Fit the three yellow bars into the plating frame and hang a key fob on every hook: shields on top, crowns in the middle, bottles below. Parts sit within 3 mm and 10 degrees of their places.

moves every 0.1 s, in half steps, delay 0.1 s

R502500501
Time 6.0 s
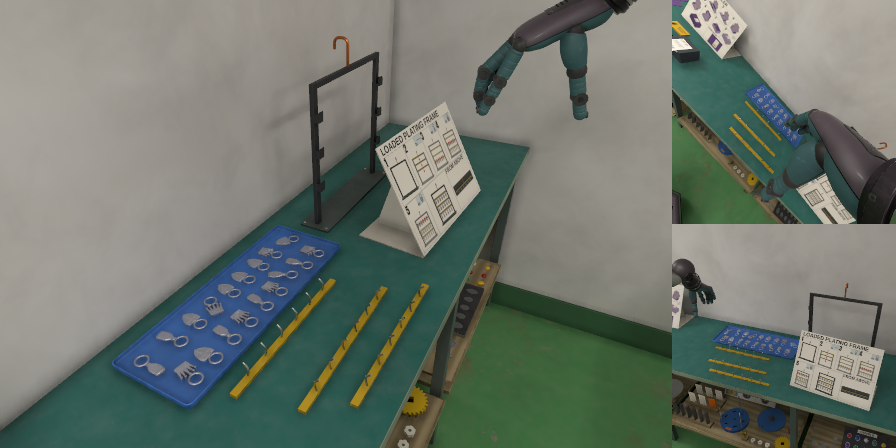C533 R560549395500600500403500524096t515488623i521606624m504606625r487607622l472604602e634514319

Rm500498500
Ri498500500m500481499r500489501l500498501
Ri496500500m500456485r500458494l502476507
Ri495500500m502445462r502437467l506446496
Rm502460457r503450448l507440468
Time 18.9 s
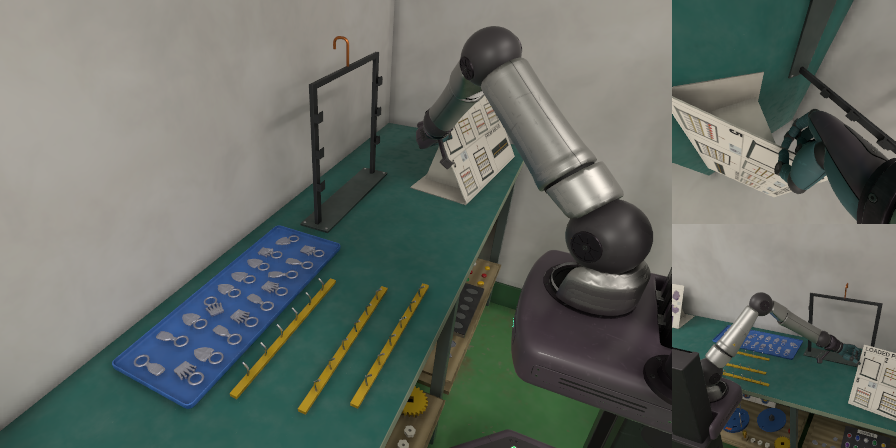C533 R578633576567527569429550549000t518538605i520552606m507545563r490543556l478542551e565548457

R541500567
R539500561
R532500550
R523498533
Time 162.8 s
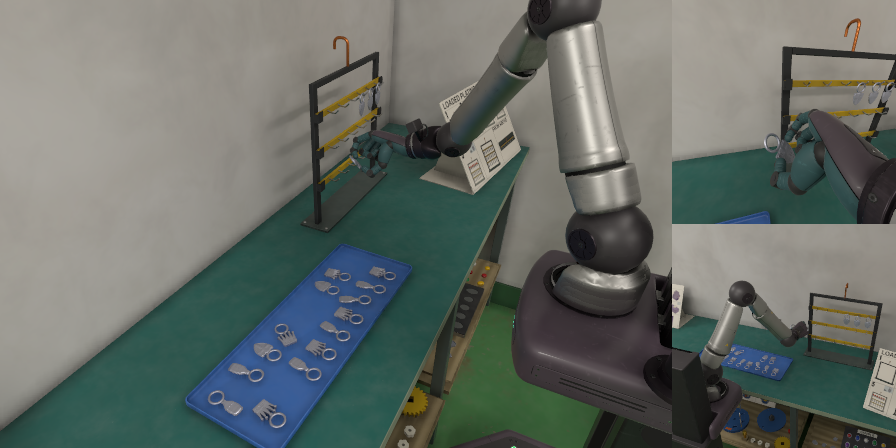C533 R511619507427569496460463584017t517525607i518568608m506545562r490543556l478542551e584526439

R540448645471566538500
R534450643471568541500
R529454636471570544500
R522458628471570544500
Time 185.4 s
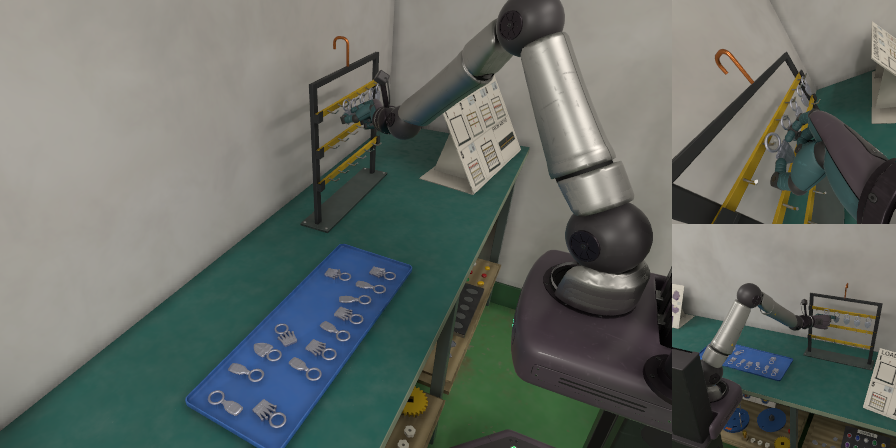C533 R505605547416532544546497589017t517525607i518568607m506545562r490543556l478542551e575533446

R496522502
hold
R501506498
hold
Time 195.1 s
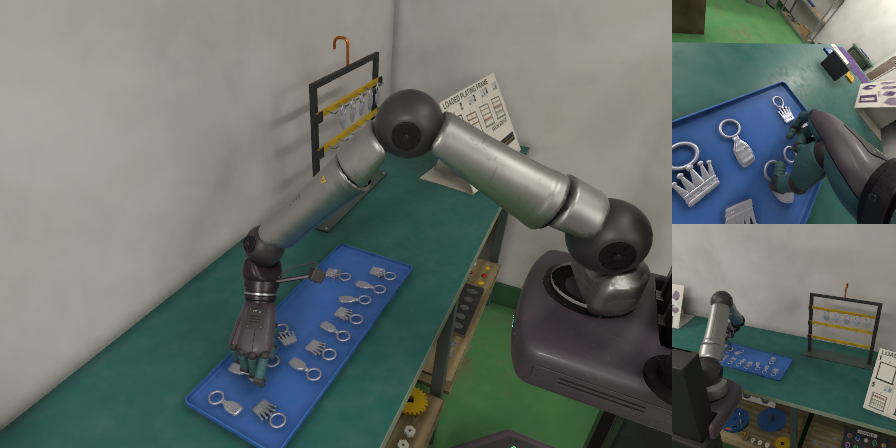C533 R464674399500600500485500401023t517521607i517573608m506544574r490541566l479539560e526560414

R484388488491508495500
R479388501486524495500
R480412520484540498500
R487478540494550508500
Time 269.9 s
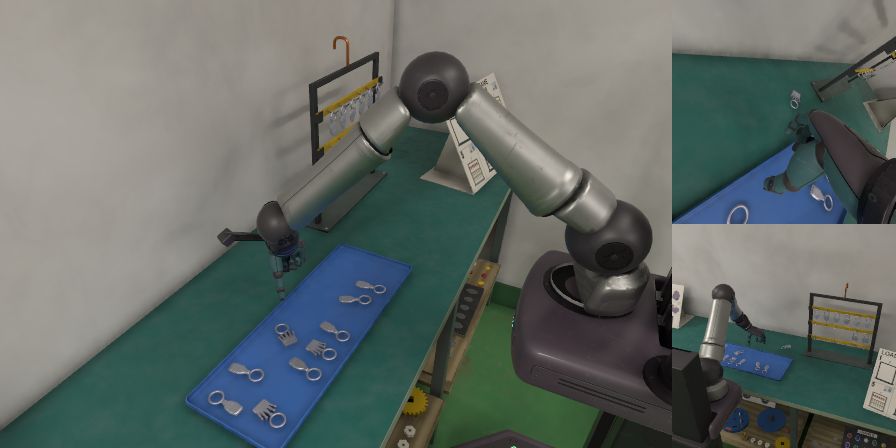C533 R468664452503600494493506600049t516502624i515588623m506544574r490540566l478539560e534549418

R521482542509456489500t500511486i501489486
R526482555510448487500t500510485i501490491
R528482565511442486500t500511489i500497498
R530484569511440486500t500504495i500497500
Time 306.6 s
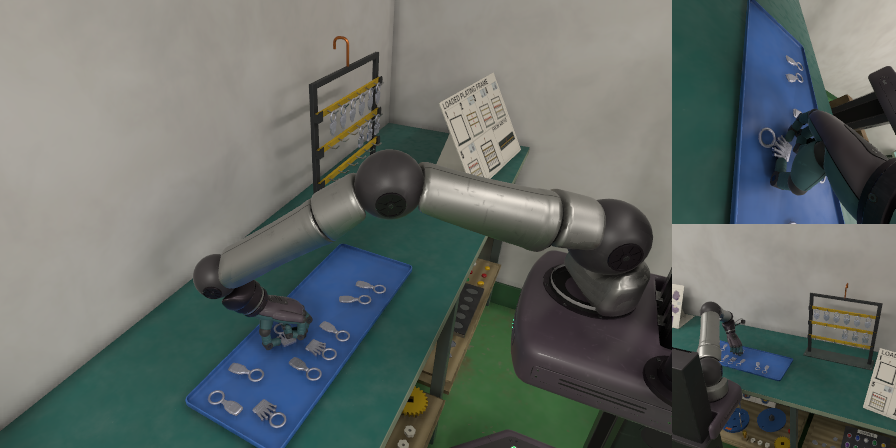C533 R473678419508599486588500548015t517525606i517568607m506543569r490540561l479540555e517578398

Rm500500497r500501497l500500498
hold
Rm500500497r500501498l500501499
hold
R503500502
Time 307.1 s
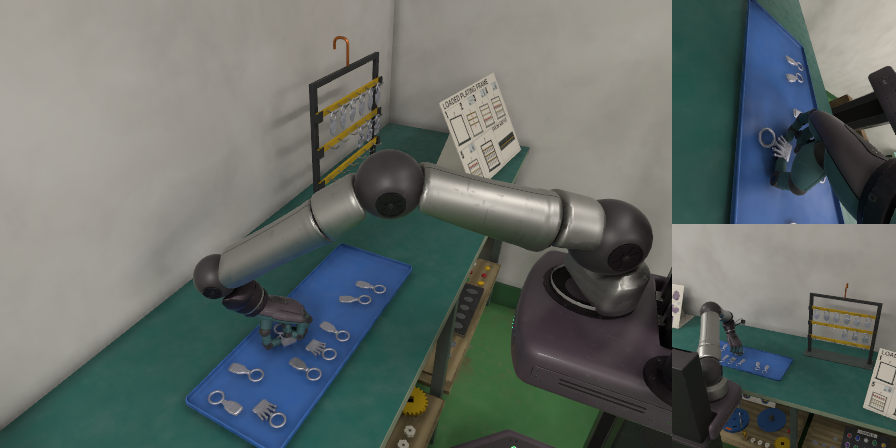C533 R473678419508599486588500548015t517525606i518568607m506544565r490541558l479540552e517578398

R507488508498500503500m500501499r500501499l500501499
R511472519495500509500
R523454543491502521500e533412533
R534442570487504536500m500501500r499501499e555378553
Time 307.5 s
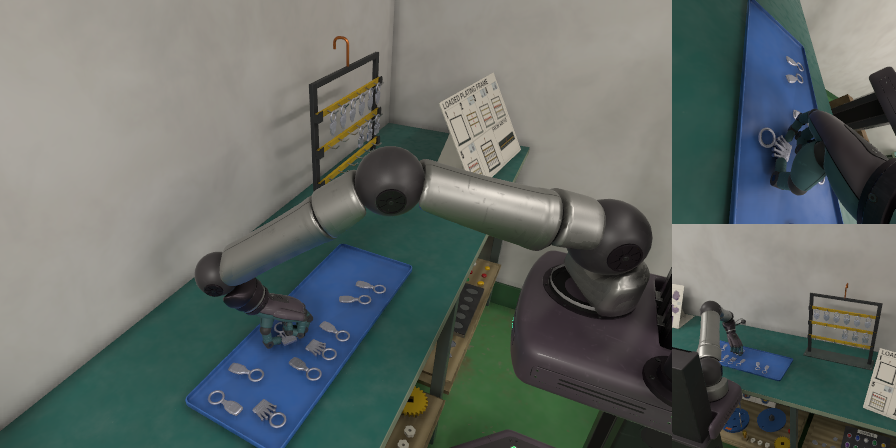C533 R473677420507599485588501548016t517525607i518568607m506544563r490542556l478542551e518575399

R547438602485504549500
R558438624484504556500
R563442637487502559500
R567446643492502557500
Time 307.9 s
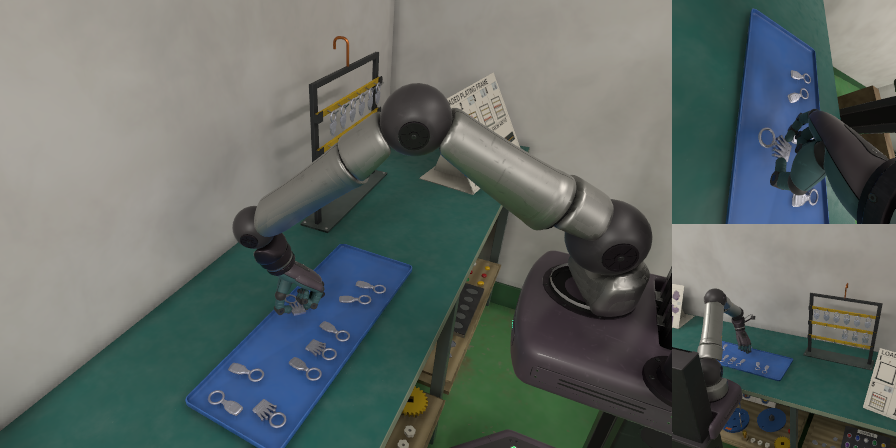C533 R478668434483596477585526545016t517525607i518568607m506545563r490542556l478542551e529554409

R567450643498500554500
R567452643504500551500
R567454643507500546500
R565456644513500543500
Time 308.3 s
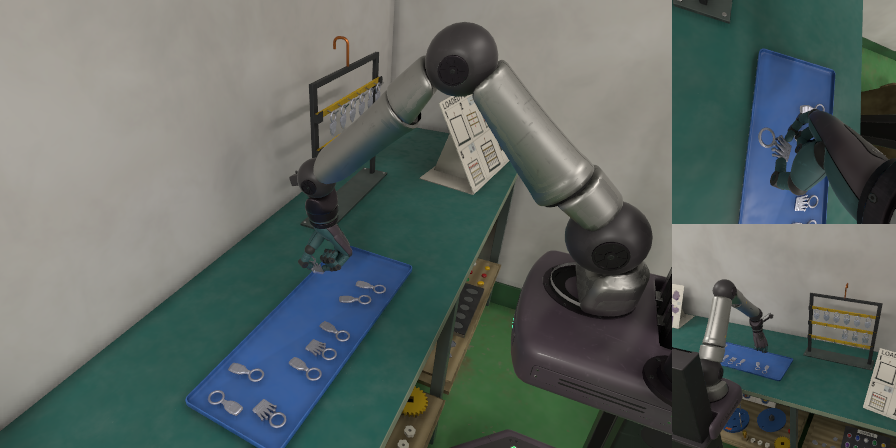C533 R487660457454585474573553543016t517525607i518568607m506545563r490542556l478542551e545539422

R565456644518500539500e587468567
R564456643523500536500
R563456640527500534500
R563458640532500530500
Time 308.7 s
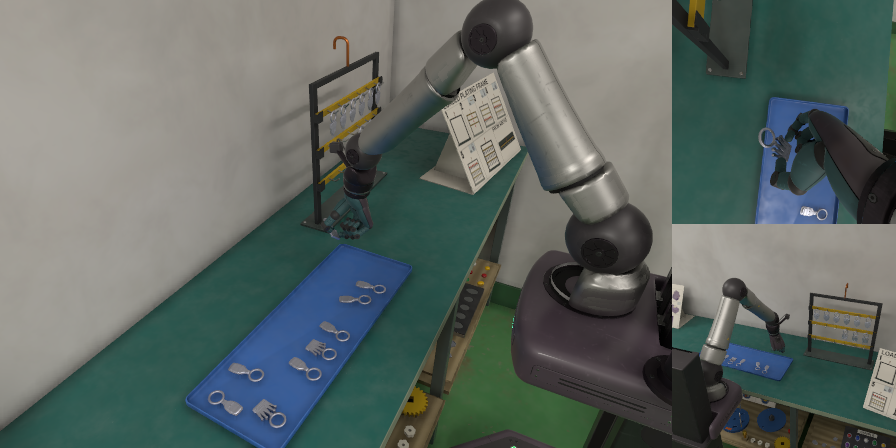C533 R497652481436574481559564549016t517525607i518568607m506545563r490542556l478542551e560533433

R561456641539500528500
R561456641544500524500
R559456639550502521500
R556456640555504517500
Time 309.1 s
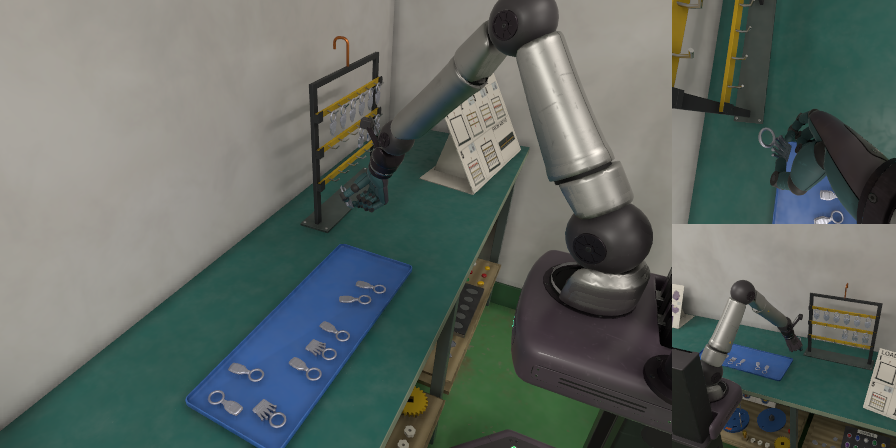C533 R506645505424565494549562562016t517525607i518568607m506545563r490542556l478542551e571531441

R553456640562506515500
R550454638569506513500
R544454636574508509500e471532528
R538456628576510506500
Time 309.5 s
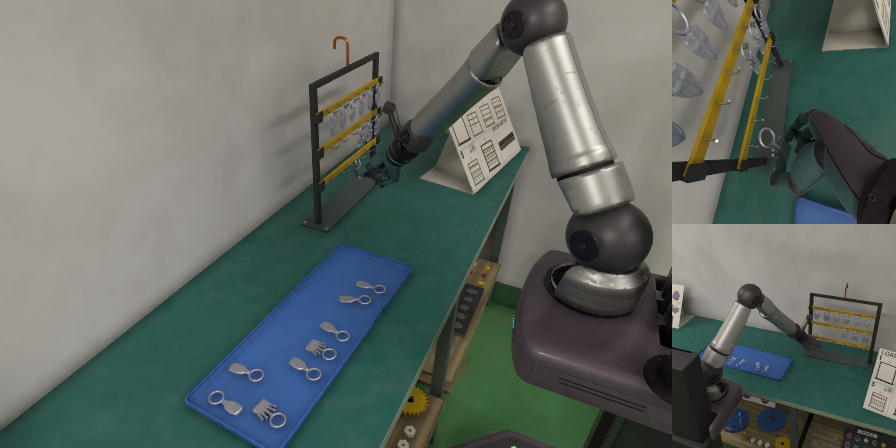C533 R514638529419556516545543578016t517525607i518568607m506545563r490542556l478542551e577533447

R523460611573510504500
R510466591564510502500
R497476566548508500500
R488484544533506500500
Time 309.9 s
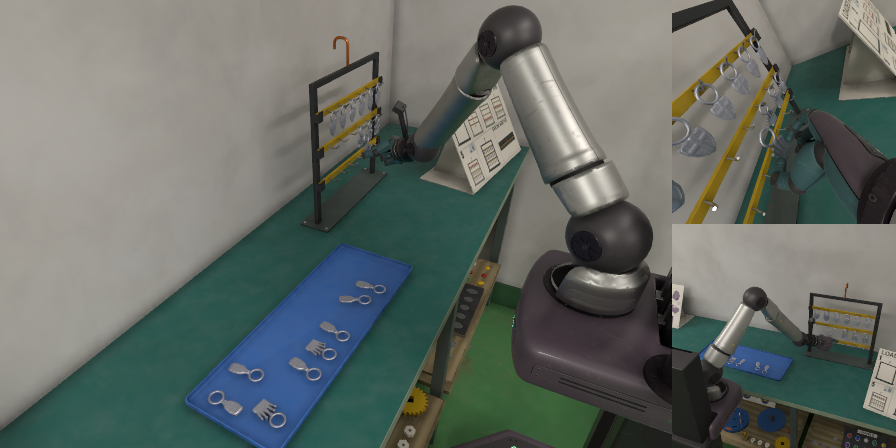C533 R519631549419543540548510587016t517525607i518568607m506545563r490542556l478542551e568540452

R487492523
hold
hold
R500498500502502501500
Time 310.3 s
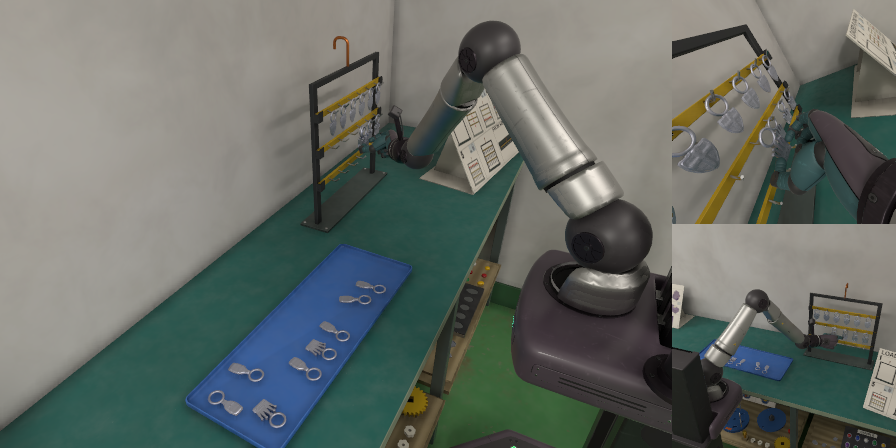C533 R518629556420537548551498586016t517525607i518568607m506545563r490542556l478542551e563545453

hold
hold
hold
hold
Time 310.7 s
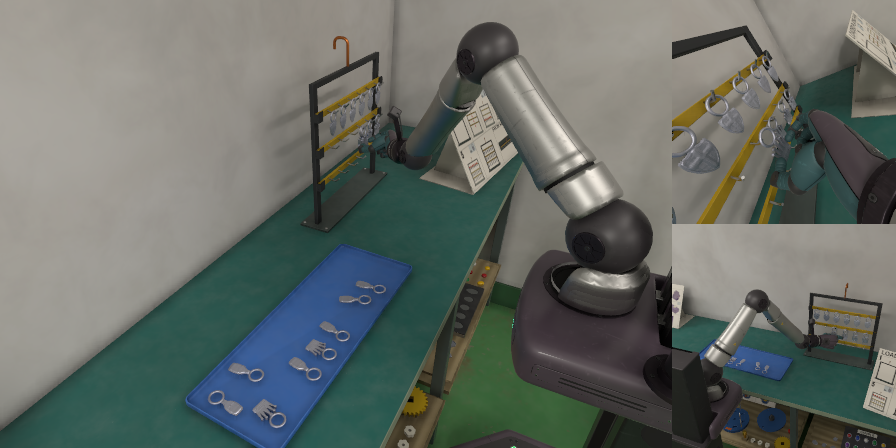C533 R518629556420536548551498586016t517525607i518568607m506545563r490542556l478542551e562546453

R489500507499496504500
R476502514501492508500
R470508520
R469514517501496506500
R476518512
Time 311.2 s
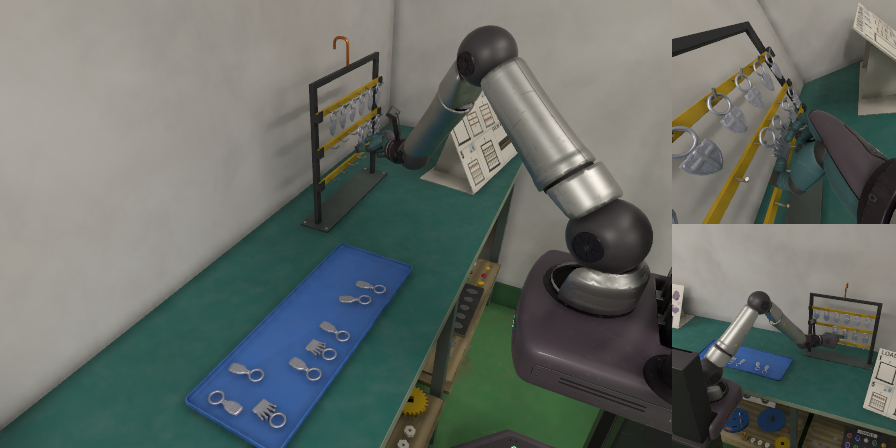C533 R515629558418534546549499587016t517525607i518568607m506545563r490542556l478542551e563548456

R481522508
R489522504
R493522502
R498514499
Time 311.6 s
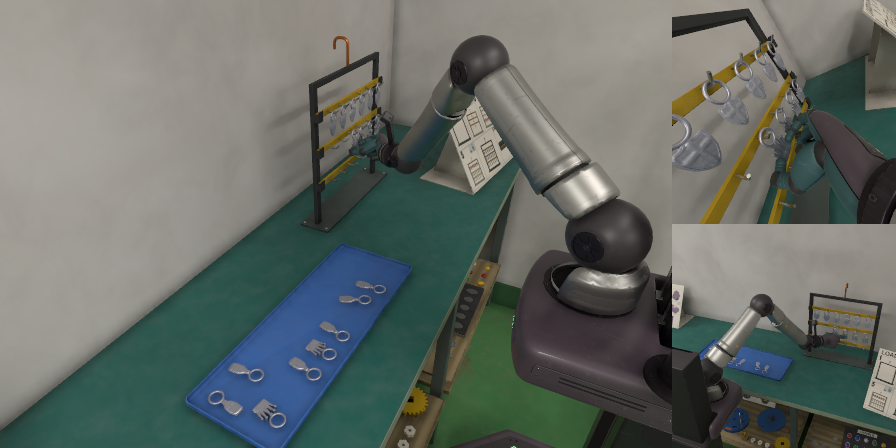C533 R511633560417533546548500587016t517525607i518568607m506545563r490542556l478542551e561552458

R501508498
hold
hold
hold
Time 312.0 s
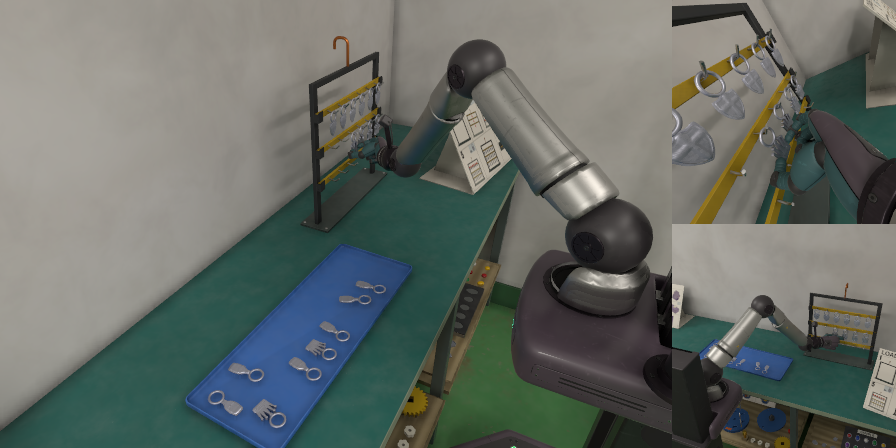C533 R511635560417533546548500588016t517525606i518568607m506545563r490542556l478542551e560554459

hold
hold
R501492498
R501488498
R498488499
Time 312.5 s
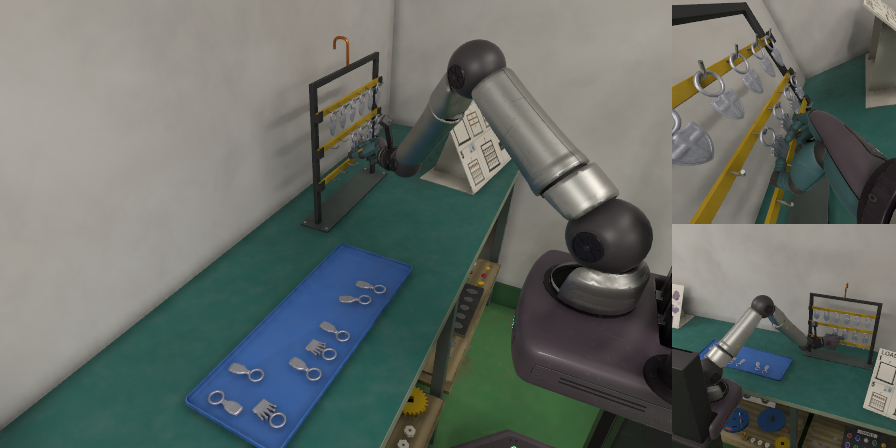C533 R511635560417533546548500587016t517526607i518568607m506545563r490542556l478542551e560554459

R497492500
R497502500
R498508499
hold
